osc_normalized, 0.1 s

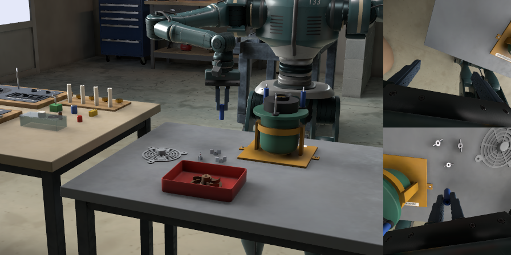R 400 -204 150, 0 0 -100, 19 -98 0, 15. L 299 373 310, 0 0 -100, 0 -100 0, 110. Base. Camera 2080 114 599, -93 -23 -29, -24 97 0

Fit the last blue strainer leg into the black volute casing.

[0.033, 0.081, 0.112, 0.000, 0.000, 0.000, 1.00, 0.000, 0.000, 0.000, 0.000, 0.000, 0.000, -1.00, 0.000, 0.000, 0.000]
